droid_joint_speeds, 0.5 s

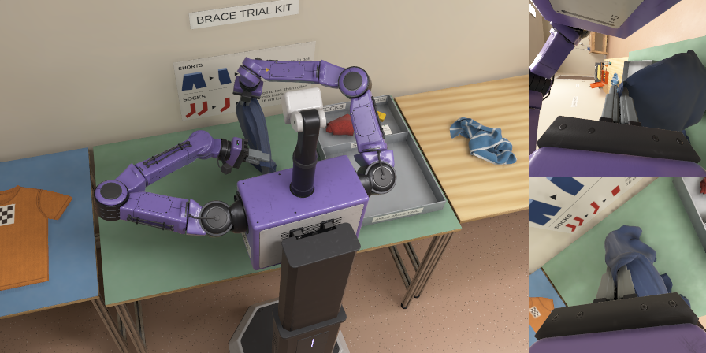R joints 125 8 62 78 90 80 65, 581 11 357, 32 3 -95, -40 -90 -16, 8. L joints 119 70 61 139 -3 -48 23, 287 31 384, -28 -90 -34, 10 32 -94, 7. Torso joints 836. Base. Camera -767 381 1770, 57 -19 -80, -30 -95 1

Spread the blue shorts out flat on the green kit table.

[-0.15, -0.15, 0.00, -0.07, -0.07, -0.16, 0.26, 0.91, -0.14, 0.18, -0.15, -0.09, 0.00, -0.29, -0.20, 0.95, 0.000, 0.000, 0.000, 0.000]
